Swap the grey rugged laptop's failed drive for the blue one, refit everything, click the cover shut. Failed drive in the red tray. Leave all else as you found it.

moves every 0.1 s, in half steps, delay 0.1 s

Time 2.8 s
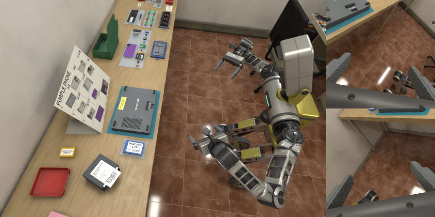C554 R602698459444556439440524577110e664720530 L555686353486561578590476535110e617695290

hold
R500496500 L500496500
R500488500e500488500 L500488500e500488500
R500476500e500476500 L500474500e500474500
R500464500e500464500 L500464500e500464500
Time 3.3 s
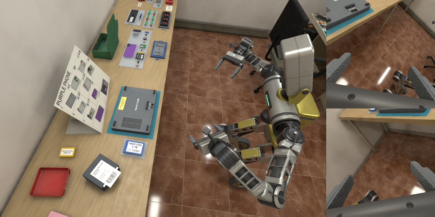C554 R602696459444556439441524577110e664719530 L555684353486561578590476535110e617694290

R500454500e499452502 L500454500e499458502
R500450500e499450502 L500452500e497456503
R500452500e498452500 L500454500e498456500
R500454500e500454500 L500454500e500456500
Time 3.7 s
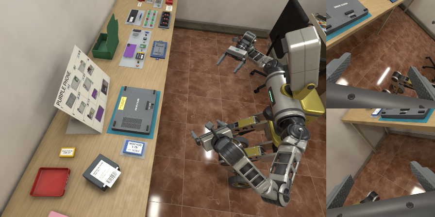C554 R602685459444556439440524577110e664709530 L555674353486561578590476535110e616686290

R500458500e500456500 L500456500e500456500
R500458500e500458500 L500458500e500458500
R500458500e500460500 L500460500e500458500
R500458500e500460500 L500458500e500458500
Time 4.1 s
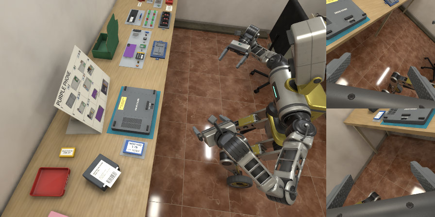C554 R602676459444556439440524577110e664700530 L555664353486561578590476535110e616676290

R500460500e500460500 L500460500e500460500
R500462500e500460500 L500460500e500460500
R500462500e500462500 L500462500e500462500
R500462500e500462500 L500462500e500462500
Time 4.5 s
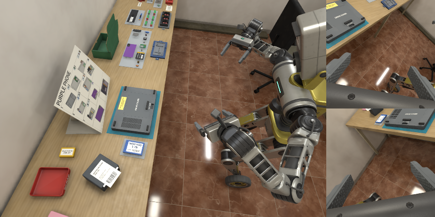C554 R602667459444556439440524577110e664691530 L555656353486561578590476535110e616667290

R500464500e500464500 L500464500e502462500
R500466500e500468498 L500466500e502466500
R500468500e501468498 L500466500e502464500
R500472500e503472495 L500472500e503466497
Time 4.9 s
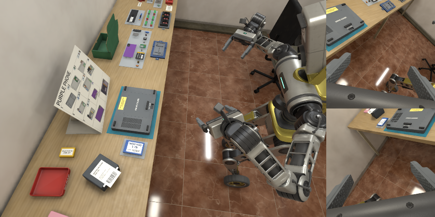C554 R602659459444556439440524577110e664683530 L555648353486561578590476535110e616659290

R500482500e503484495 L500484500e505476497
hold
L500500500
hold
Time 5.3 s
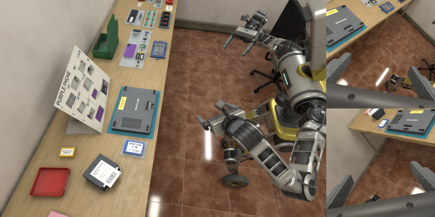C554 R602656459444556439440524577110e665679529 L555645353486561578590476535110e617654290

hold
R500500500
B502500502
B509500510
B521500524
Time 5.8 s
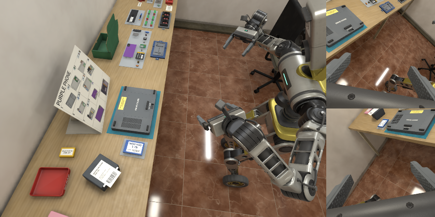C554 R601656459444556439440524577110e664679529 L555645353486561578590476535110e617654290

R496500499 B533501538
L495502497 B544502550
B553503560
R498500498 B560504567
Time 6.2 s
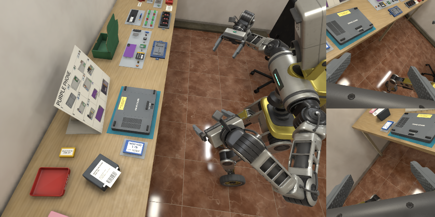C554 R583656452450556433433524570110e638679528 L548645341478561576586476545110e616654285

L500502498 B563504572
R498500498 B564504573
B563504572
B560504569
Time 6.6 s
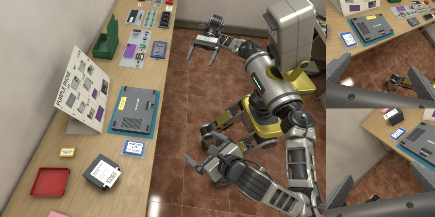C554 R548656431466556424419524554110e586679517 L538645315462561570575476562110e616654275

B555504562
B546503553
B536502541
L501498502 B524501529
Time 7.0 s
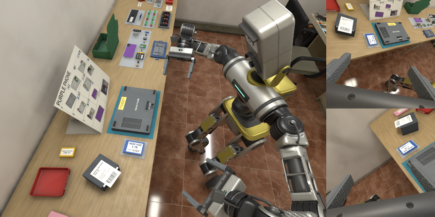C554 R521657406481556419411524538110e542679498 L533645290450561561562475575110e618654266

R503498503 B512500515
L499498504 B506500499
B512499483
B524499468
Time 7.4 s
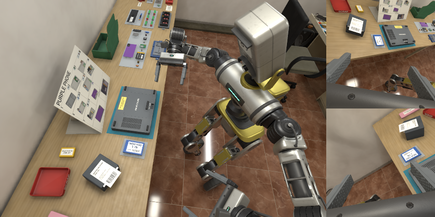C554 R515656398485556418409524533110e530679491 L532645284447561559558476578110e618654263

R494504500 B536498454
R496502501 L494502500 B545498443
L497500503 B552497435
B555497430
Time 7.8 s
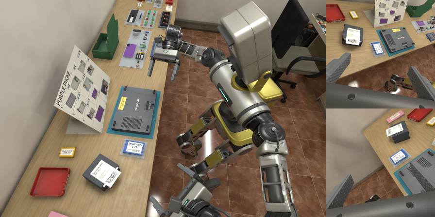C554 R503656406474556421414524545110e531679496 L505645290455561565567476570110e588654258

B555497430
R502500502 B552497433
B546497440
B538498451
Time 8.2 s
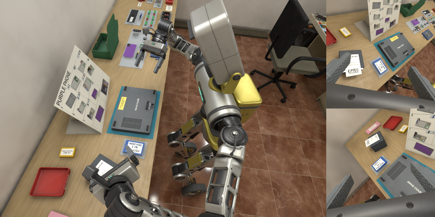C554 R485656420459556428425524562110e531679502 L463645307470561573580475554110e538654258

R502500500 B528499464
L504498498 B516499479
R502498498 L504498498
R502498498 L506496497
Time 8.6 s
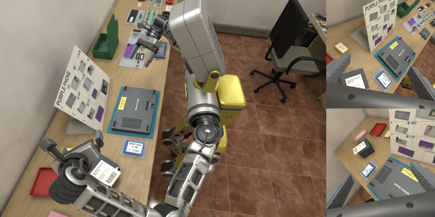C554 R477657430451556433433524570110e533679506 L442645320478561576586475544110e510654263

hold
hold
hold
hold
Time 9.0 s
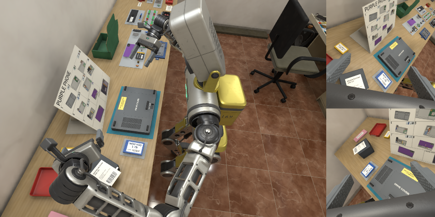C554 R478656430451556433433524570110e533679506 L443645319478561576586476545110e511654263

hold
E499505
E495523
E491545
E488558
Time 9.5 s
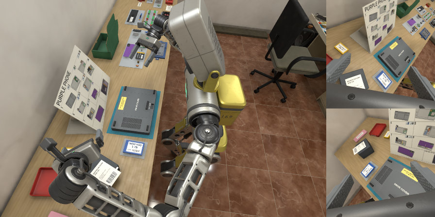C554 R477656430451556433433524570110e532679506 L443645319478561576586476545110e511654263

E490549
hold
hold
hold
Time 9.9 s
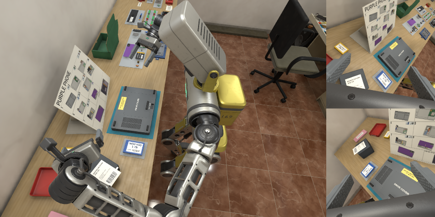C554 R477656430451556433433524570110e532679506 L443645320478561576586476545110e511654263

hold
hold
hold
R500504500500498500491 L503504504500500500494
R507528505506490501500 L512520520498504502500
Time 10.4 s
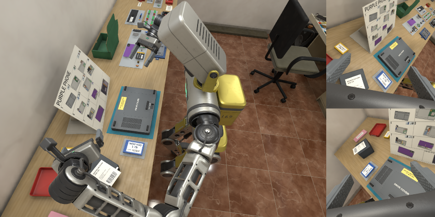C554 R477656430451556433433524570110e532679506 L443645320478561576586476545110e511654263

R514556510512482500485 L521538539494510503489
R519578515516476501500 L530556556492514503500
R521588517519472503488 L536566565493516505491
R521592517521470502500 L541570568493516505500
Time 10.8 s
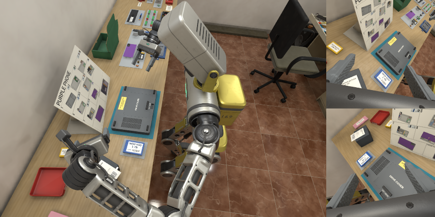C554 R480669432460562432423517561078e536688503 L448654329482564575590479539086e513656262

R522592518520470500488 L541570570493516505491
R522592518520470500500 L541572570493516505500
R522592518521470502488 L539572570493518505491
R522592518521470502500 L539570568491518504500
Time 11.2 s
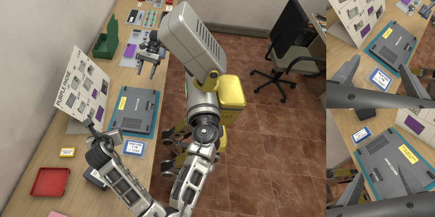C554 R485690436474571435411508544054e546697498 L457670344489567573595485528068e514661262

R522590520520470500487 L539570570491518504490
R519590517520472500500 L541570570493516505500
R518590507521472502493 L541570568493516505491
R512580477517474503500e502512489 L539570568493516505500
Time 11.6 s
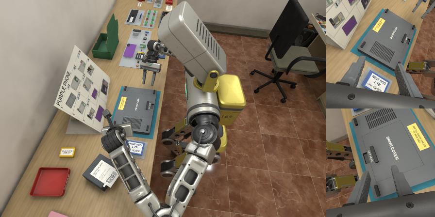C554 R490710440487580442403503524034e554700496 L465685359495572570598490516049e510666265

R505566446513480502500e477520484 L539570568491516506491
R496542423508490501500e455528476 L539570568491516506500
R493520414e445532467 L539570568493518505491
R491506428e451530466 L539570568493518505500
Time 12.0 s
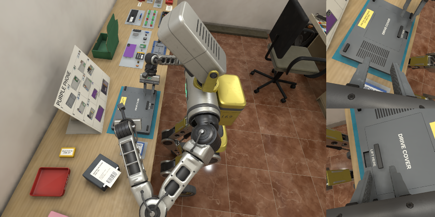C554 R490722427494585447401500512033e551704492 L474700375501576565600495504031e502674273

R493502450e466522471 L539570568493516505491e465534553
R497500474 L538566566493516505500
L533562559493514505500
L524554542494510503500
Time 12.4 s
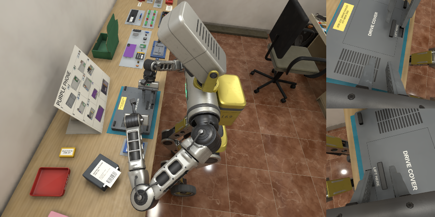C554 R489723418493585448401500512033e543709487 L482715389506579561600499492021e495682285

L514542524496506501500
R500500500 L506522511
hold
hold
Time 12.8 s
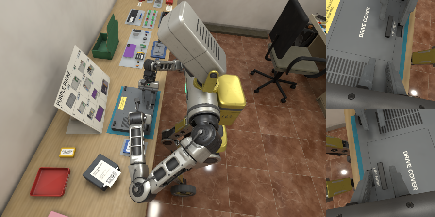C554 R489723418493585447401500513033e543709487 L485723394508581558599500488021e493687291

hold
R500514500500498500500 L500512498500500502500
R502526498 L499526496
R502526498500498500500 L502528498
R500520500 L502520500
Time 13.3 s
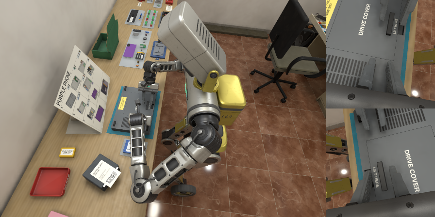C554 R489726418494585447401500512033e545709487 L485726394507581558599500488021e494688291

R498516500 L500516500
R500512500 L500514500
L500510500
hold
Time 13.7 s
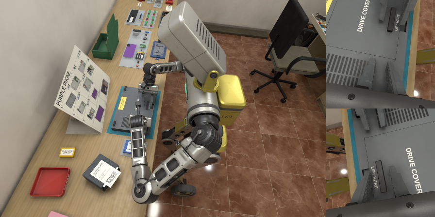C554 R489729418494585447401500511033e546710486 L485729394507581559599501488021e495690291

hold
R500500500500500500466
hold
hold
hold
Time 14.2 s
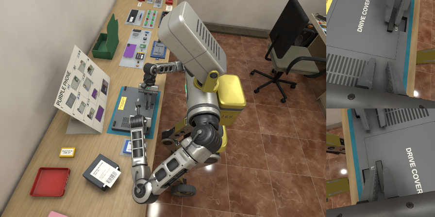C554 R489729418494585447401500511011e546710486 L485729394507581559599500488022e495690291

hold
R500496500
R500492500
R500486500
R500480500
R500478502
R498480502
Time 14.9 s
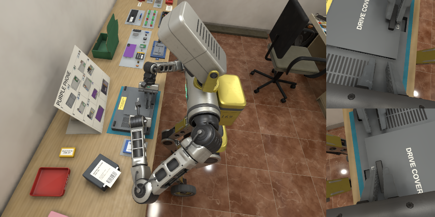C554 R490726417494585447401500511011e545709487 L485729394507581559599500488022e495690291

R498474502
R500472500
R500482500
R500494500
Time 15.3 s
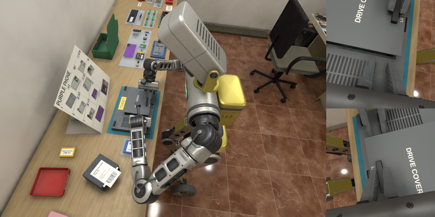C554 R489721418494585447401500511011e542708487 L485729394507581559599500488022e495690291

hold
hold
R501500530500512500500e530494511
R503500560500524500500e563482525
R504500581500532500500e583472530
